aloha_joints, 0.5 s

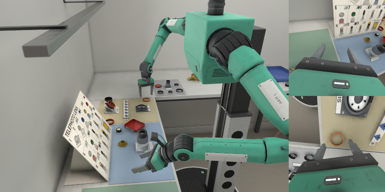R joints 64 80 -115 117 -124 49 -55, 331 -441 52, 0 0 -100, 96 27 0, 77. L joints -34 48 8 122 -124 30 -14, 445 375 149, 74 -35 -58, -42 -91 0, 75. Torso joints 817. Base. Camera 482 1045 776, -8 -89 -44, -100 10 -1
[-0.596, 0.832, 0.146, 2.125, -2.170, 0.521, -0.252, 0.68, 1.116, 1.403, -2.003, 2.047, -2.156, 0.864, -0.960, 0.70, 0.817, 0.000, 0.000, 0.000]

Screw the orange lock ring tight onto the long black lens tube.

[-0.597, 0.831, 0.145, 2.125, -2.171, 0.520, -0.253, 0.68, 1.085, 1.370, -2.008, 2.010, -2.177, 0.831, -0.938, 0.70, 0.817, 0.000, 0.000, 0.000]
